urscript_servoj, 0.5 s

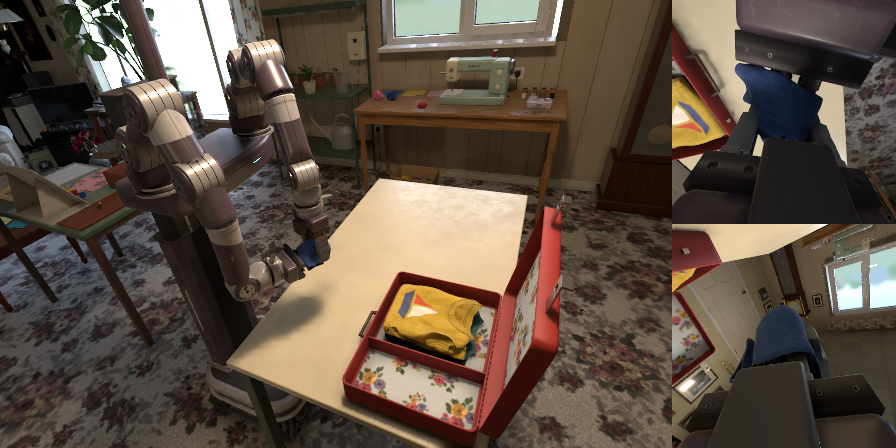R joints 15 52 85 44 -77 -87 -172, 403 -58 184, 48 88 -5, -87 48 14, 11. L joints -37 48 21 86 0 26 -82, 400 -68 183, -1 0 -100, -88 47 1, 56. Torso joints 844. Base. Camera 854 -727 770, -42 73 -54, 89 44 -11
servoj([0.2650, 0.9006, 1.4797, 0.7608, -1.3361, -1.5183, -2.9998]) # right
rq_move(225) # right
servoj([-0.6466, 0.8435, 0.3611, 1.4964, 0.0079, 0.4488, -1.4234]) # left
rq_move(103) # left
set_torso([0.844])
set_base([0.000, 0.000, 0.0000])

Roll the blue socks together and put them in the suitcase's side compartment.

servoj([0.2678, 0.9002, 1.4793, 0.7614, -1.3400, -1.5181, -2.9977]) # right
rq_move(222) # right
servoj([-0.6467, 0.8451, 0.3597, 1.4940, 0.0076, 0.4524, -1.4229]) # left
rq_move(0) # left
